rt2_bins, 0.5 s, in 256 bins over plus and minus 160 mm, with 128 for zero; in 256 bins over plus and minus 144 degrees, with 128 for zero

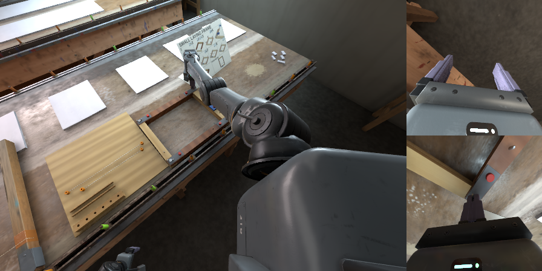R 330 -832 849, 0 0 -100, 100 2 0, 3. L 463 128 693, 0 0 -100, 0 100 0, 94. Base. Head -83 60. Camera 168 -66 1563, 6 -49 -87, -99 -12 0

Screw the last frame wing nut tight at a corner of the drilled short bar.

0 128 128 128 128 128 83 158 128 128 128 128 128 128 0 128 128 128 128 128
